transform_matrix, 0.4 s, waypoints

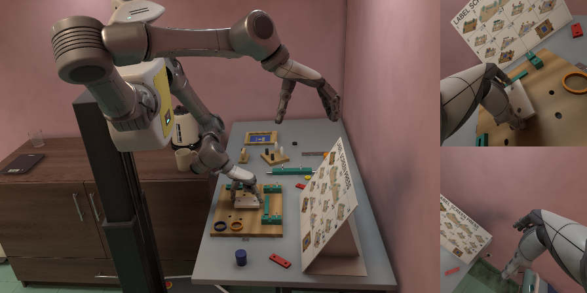R 535 -411 555, 0 0 -100, 100 0 0, 104, tips 9 -10 133, 25 112 135, 7 113 135, -11 113 131. L 376 -19 48, 4 -2 -100, -99 11 -4, 64, tips 10 4 134, 17 -104 137, 7 -49 68, -11 -47 60. Base. Camera 399 -1259 922, -7 89 -45, 99 3 -11
right matrix: 0.000 1.000 -0.002 0.535 1.000 0.000 0.002 -0.411 0.002 -0.002 -1.000 0.555; gripper: 0.104; thumb: 0.009 -0.010 0.133; index: 0.025 0.112 0.135; middle: 0.007 0.113 0.135; ring: -0.011 0.113 0.131
left matrix: -0.111 -0.993 0.038 0.376 -0.994 0.111 -0.022 -0.019 0.018 -0.040 -0.999 0.048; gripper: 0.064; thumb: 0.010 0.004 0.134; index: 0.017 -0.104 0.137; middle: 0.007 -0.049 0.068; ring: -0.011 -0.047 0.060
base: 0.000 0.000 0.000

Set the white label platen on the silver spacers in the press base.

right matrix: 0.000 1.000 -0.002 0.535 1.000 0.000 0.003 -0.412 0.003 -0.002 -1.000 0.555
left matrix: -0.111 -0.993 0.034 0.376 -0.994 0.111 -0.021 -0.019 0.017 -0.036 -0.999 0.050; gripper: 0.065; thumb: 0.010 0.005 0.134; middle: 0.007 -0.048 0.068; ring: -0.011 -0.046 0.060
